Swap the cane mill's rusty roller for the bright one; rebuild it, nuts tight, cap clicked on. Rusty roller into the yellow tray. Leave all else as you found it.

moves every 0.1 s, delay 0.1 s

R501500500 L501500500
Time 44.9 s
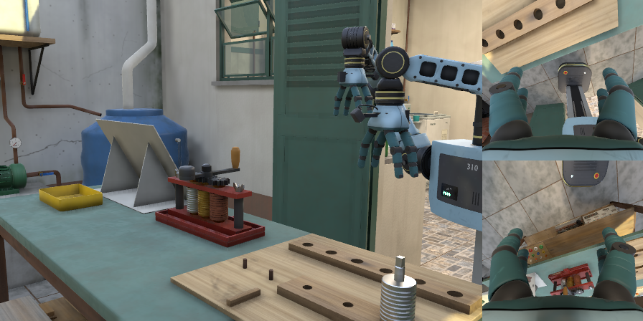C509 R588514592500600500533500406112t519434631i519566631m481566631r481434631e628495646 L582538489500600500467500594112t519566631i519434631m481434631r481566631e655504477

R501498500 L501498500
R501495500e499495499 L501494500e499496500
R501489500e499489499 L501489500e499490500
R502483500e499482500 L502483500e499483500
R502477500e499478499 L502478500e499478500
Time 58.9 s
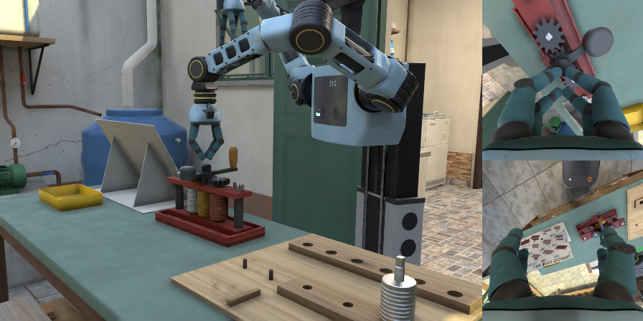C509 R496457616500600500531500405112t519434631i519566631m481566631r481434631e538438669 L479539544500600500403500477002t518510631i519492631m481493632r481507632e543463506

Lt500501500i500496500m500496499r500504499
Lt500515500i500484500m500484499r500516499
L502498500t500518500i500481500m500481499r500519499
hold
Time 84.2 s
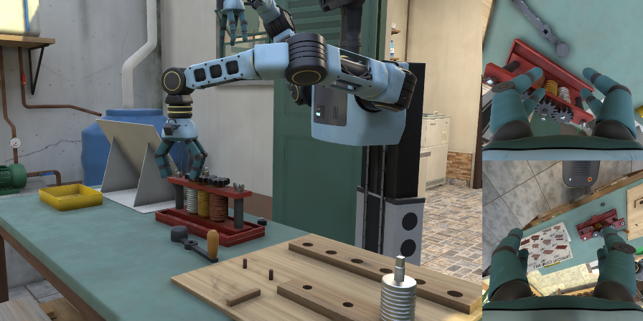C509 R496457616500600500531500405112t519434631i519566631m481566631r481434631e538438669 L466546520500600500401500512057t519537631i519463631m481463631r481537631e539480499

L505483519500446500500e499485512
L506484524501448500500e499484514
L508487536501461500500
L511492547500476500500
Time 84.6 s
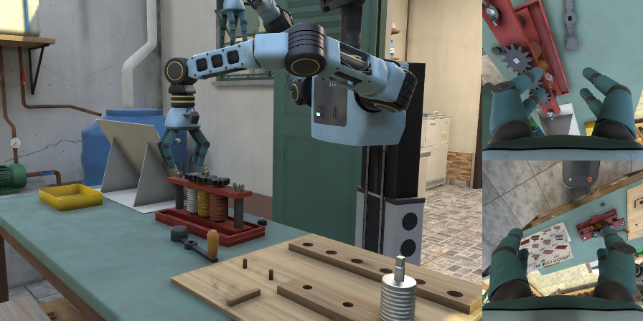C509 R496457616500600500531500405112t519434631i519566631m481566631r481434631e538438669 L467541527500600500414500449057t519537631i519463631m481463631r481537631e539475502

L511502550
L511512546
L508519533501499500500
L506521520
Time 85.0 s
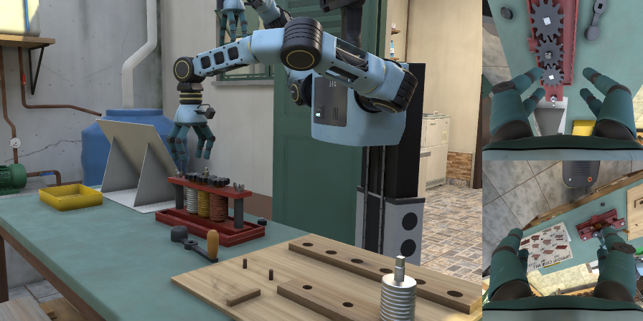C509 R496457616500600500531500405112t519434631i519566631m481566631r481434631e538438669 L470540544500600499427499432057t519537631i519463631m481463631r481537631e538472509

L503515509
hold
L502501500
hold
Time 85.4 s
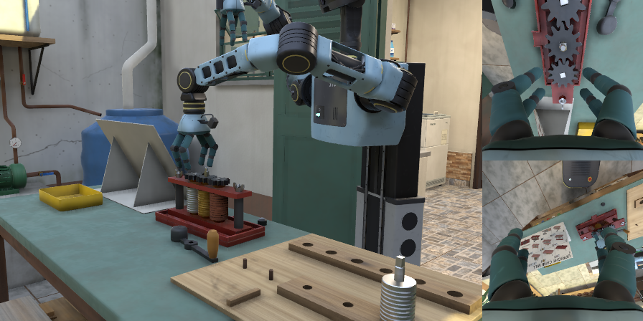C509 R496457616500600500531500405112t519434631i519566631m481566631r481434631e538438669 L471546549500600500427500431057t519537631i519463631m481463631r481537631e536474511

hold
hold
hold
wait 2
L502500498
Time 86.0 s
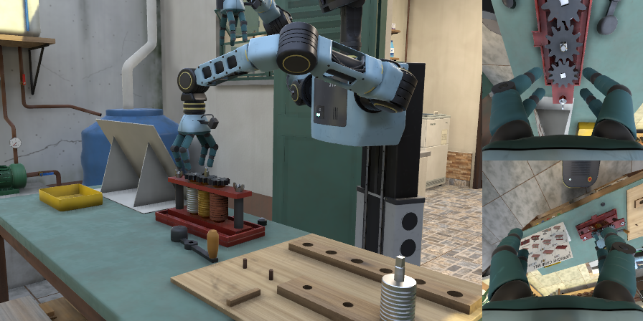C509 R496457616500600500531500405112t519434631i519566631m481566631r481434631e538438669 L472546549500600500427500431057t519537631i519463631m481463631r481537631e536474511

hold
hold
L501499500
L501499500
L501504500
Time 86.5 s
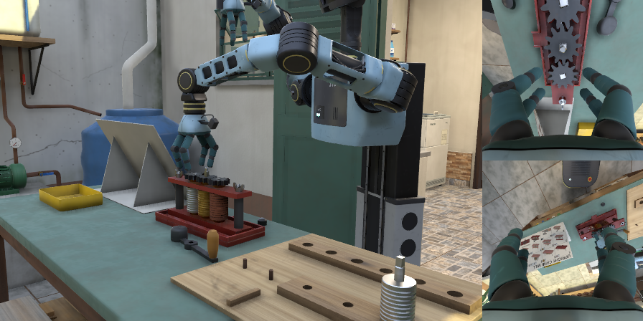C509 R496457616500600500531500405112t519434631i519566631m481566631r481434631e538438669 L472546549500600500427500431057t519537631i519463631m481463631r481537631e536474510

L501512499
L501518498
L502519498
L502514499500500500500
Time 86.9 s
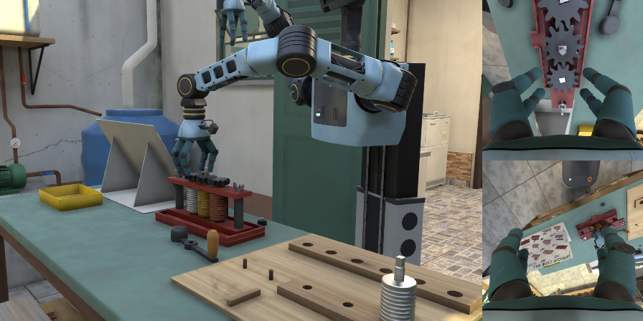C509 R496457616500600500531500405112t519434631i519566631m481566631r481434631e538438669 L471551549500600500427500431057t519537631i519463631m481463631r481537631e536476510

L502508500
hold
hold
hold
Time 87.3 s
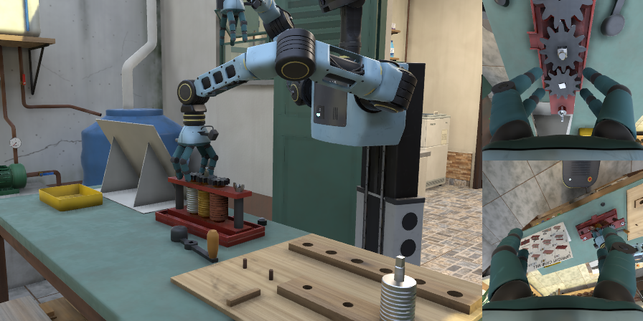C509 R496457616500600500531500405112t519434631i519566631m481566631r481434631e538438669 L472554549500600500427500431057t519537631i519463631m481463631r481537631e535477510

Lt500494500i500506500m500506500r500494500
L501500499t500488500i500512500m500512500r500488500
Lt500488500i500512500m500512500r500488500
Lt500497500i500504500m500504500r500496500
Lt500494498i500511497m500511497r500489497
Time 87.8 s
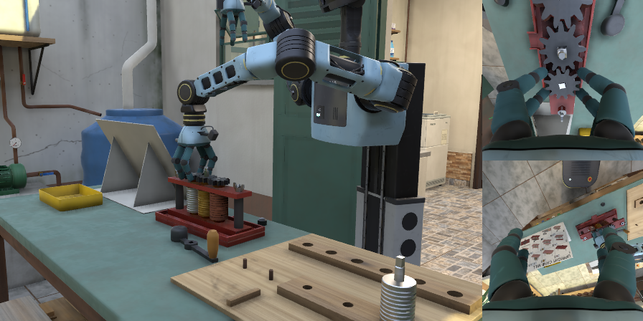C509 R496457616500600500531500405112t519434631i519566631m481566631r481434631e538438669 L472554548500600500427500431039t519527631i519472631m481472631r481528631e535477510

Lt500487496i500521494m500520494r500481494
Lt500484495i500524492m500524492r500477492
L502497500
L502488501t500488497i500520494m500519494r500482495
L505478504t500491498i500516496m500515496r500486497
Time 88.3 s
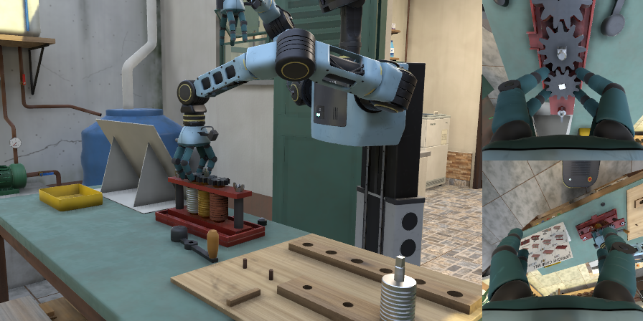C509 R496457616500600500531500405112t519434631i519566631m481566631r481434631e538438669 L472554548500600500427500431036t519525630i519474631m481474631r481525630e535477510

L517476515
L530481528t500490497i500517495m500516495r500484495
L540493539t500488497i500520494m500518494r500481494
L543504543t500486496i500522493m500521493r500479493
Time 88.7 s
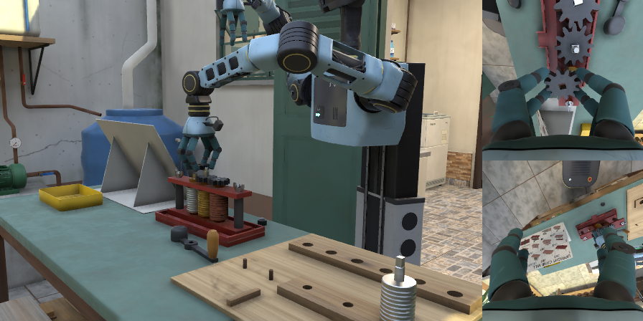C509 R496457616500600500531500405112t519434631i519566631m481566631r481434631e538438669 L476547553500600500427500431037t519526631i519474631m481474631r481526631e537472510

L542517543i500523492m500522493r500478493
L539527539
L530540530e491508519
L519551520e488517519
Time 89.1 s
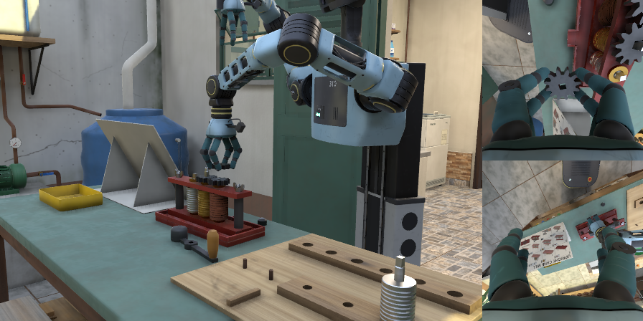C509 R496457616500600500531500405112t519434631i519566631m481566631r481434631e538438669 L490552568499600500427499431036t519526630i519474631m481474631r481525631e537469514

L508557509
L501558502
L498552498
L499545497
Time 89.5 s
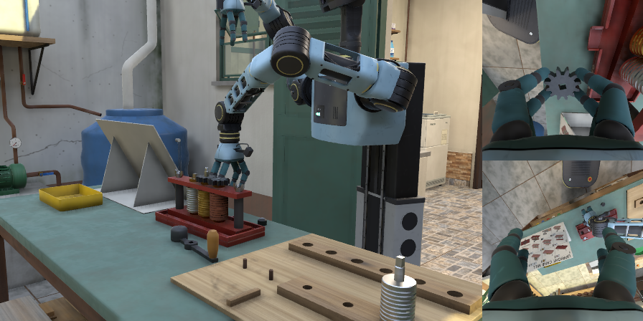C509 R496457616500600500531500405112t519434631i519566631m481566631r481434631e538438669 L494571573500600500427500431036t519526630i519474631m481474631r481525631e533476520

L500534498e494526504
L501524499e496524498
L501513500
L501505499
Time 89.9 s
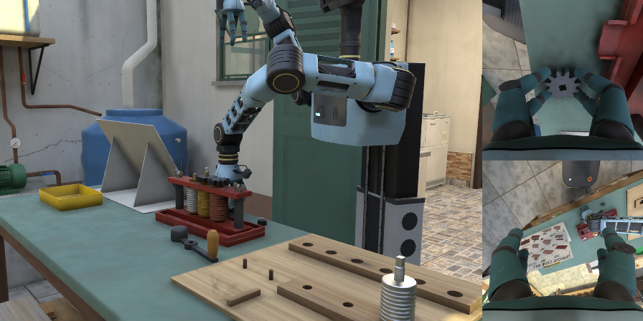C509 R496457616500600500531500405112t519434631i519566631m481566631r481434631e538438669 L494584573500600500427500431033t519524630i519475630m481475631r481525631e531486522

hold
hold
Lt499491497i500516495m500516495r500484495
L501499499t500497500i500506499m500506499r500494499
Lt500501500i500499500m500499500r500501500
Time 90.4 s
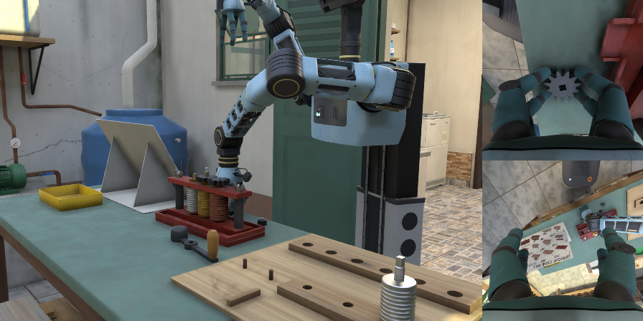C509 R496457616500600500531500405112t519434631i519566631m481566631r481434631e538438669 L494586573500600500427500431034t519525630i519475630m481475631r481525631e530488521

L501497499t500503500i500497500m500497500r500503500
L502488499t500504500i500496500m500495500r500505500
L502475499t499510500i500491500m500490500r500510500
L501458497m500491500r500509500
L501446495t499505500m500494500r500506500
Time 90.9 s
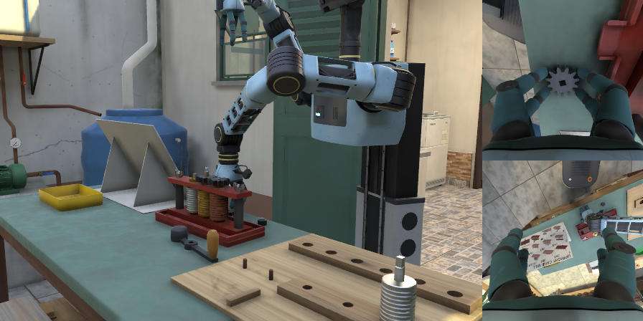C509 R496457616500600500531500405112t519434631i519566631m481566631r481434631e538438669 L494582573500600500427500431045t519531631i519470631m481469631r481531631e531485520

L500439490m500498500r500502500
L500438484
L498440475
L497444467
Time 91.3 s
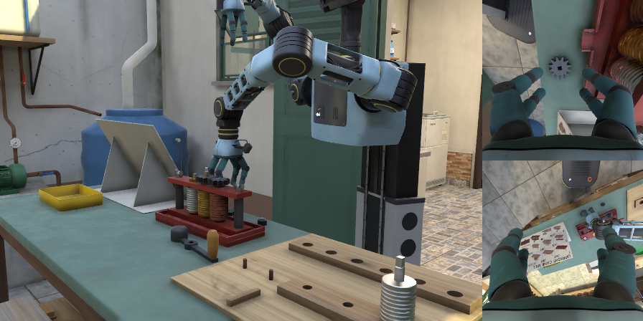C509 R496457616500600500531500405112t519434631i519566631m481566631r481434631e538438669 L493562570499600500427500431056t518536630i519464631m481464631r481536631e535474514

L496451458
L496459451
L495471443
L495483440
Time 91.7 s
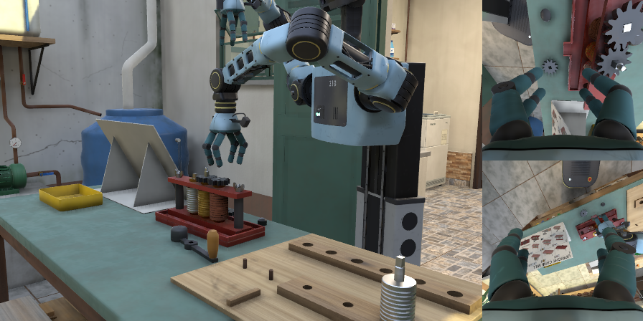C509 R496457616500600500531500405112t519434631i519566631m481566631r481434631e538438669 L492544557499600501427500431056t518536630i519464631m481464631r481536631e543466503

L495497442
L496507448
L497516462
L498519476
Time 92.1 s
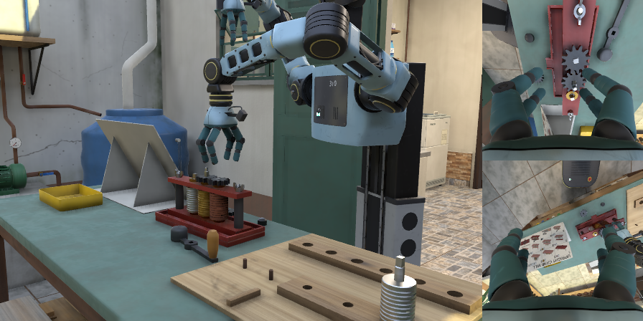C509 R496457616500600500531500405112t519434631i519566631m481566631r481434631e538438669 L490541536500600501427500432056t518536630i519464631m481464631r481536631e549467491

L500514489
L501507496
hold
hold
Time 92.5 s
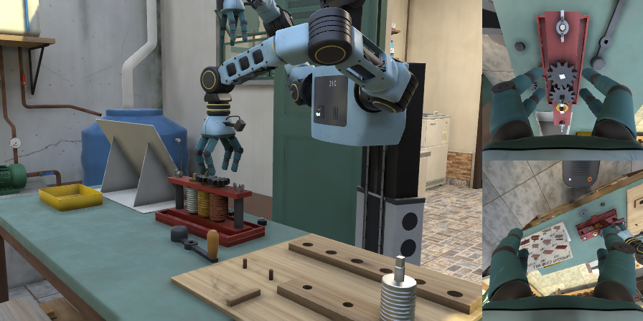C509 R496457616500600500531500405112t519434631i519566631m481566631r481434631e538438669 L489546530500600501427500431056t518536630i519464631m481464631r481536631e550470489

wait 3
L501499501
hold
L501499501
hold
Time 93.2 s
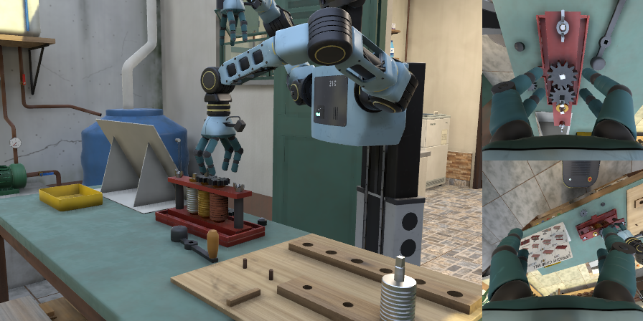C509 R496457616500600500531500405112t519434631i519566631m481566631r481434631e538438669 L489546530500600500427500431056t518536630i519464631m481464631r481536631e550470489

hold
L501508500
L501516500
L501520500
L501517500
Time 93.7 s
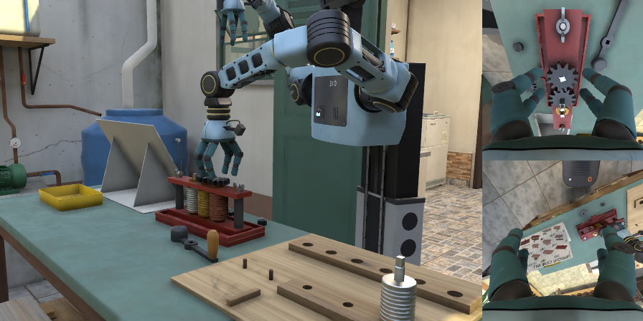C509 R496457616500600500531500405112t519434631i519566631m481566631r481434631e538438669 L489550530500600500427500431056t518536630i519464631m481464631r481536631e549471489

L501511500
hold
hold
hold
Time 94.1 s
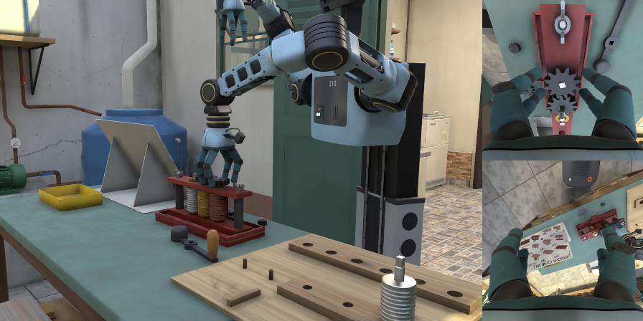C509 R496457616500600500531500405112t519434631i519566631m481566631r481434631e538438669 L489554530500600500427500431056t518536630i519464631m481464631r481536631e548473489

Lt500494500i500506500m500506500r500494500
L501500500t500488500i500512500m500512500r500488500e499497503
Lt500489500i500512500m500512500r500488500e498499503
Lt500497500i500506499m500506499r500494499
Lt500492498i500514496m500514496r500487496
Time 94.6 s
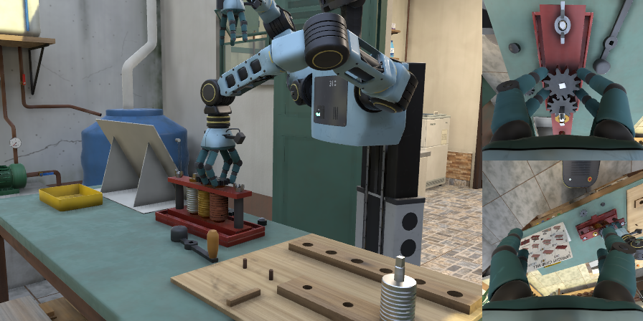C509 R496457616500600500531500405112t519434631i519566631m481566631r481434631e538438669 L489554530500600500427500431039t518527631i519472631m481472631r481527631e548472489

Lt500486496i500522493m500522493r500478493
Lt500484495i500523492m500524492r500477492
L502497500
L502487499500499500500
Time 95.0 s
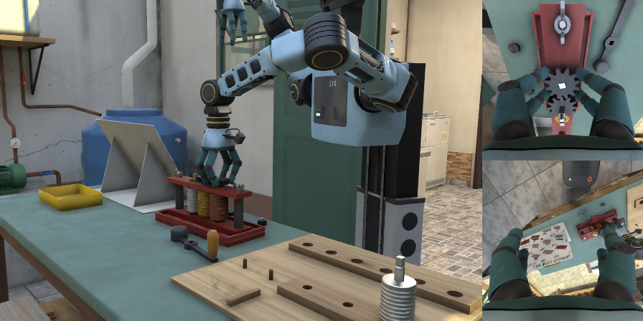C509 R496457616500600500531500405112t519434631i519566631m481566631r481434631e538438669 L489554530500600500427500431036t518525630i519474630m481474631r481526630e548472489

L504475495500497500500t501486496
L512470480500492500500t501491498i500516496m500515496r500485496
L521472464500486500500i500517495m500517495r500484495
L529484450500480500500t500489497i500520494m500519494r500481494
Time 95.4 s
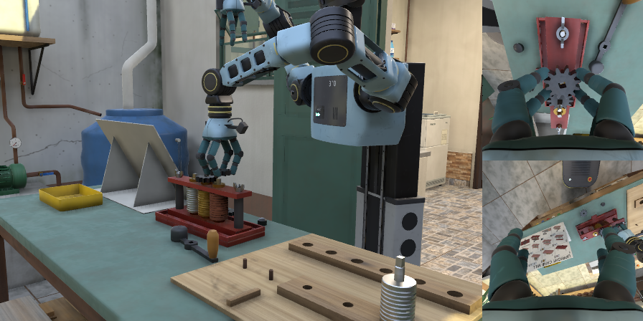C509 R496457616500600500531500405112t519434631i519566631m481566631r481434631e538438669 L491546527500600500431500427036t519525630i519473631m481474631r481526630e551470488

L533495443500476500500t500487496i500522493m500522493r500478493e543505464
L534507441500473499500t500486496i500523492m500523492r500477492e544518462
L533514442500470499500e544527464
L532522444499469499500e542533469
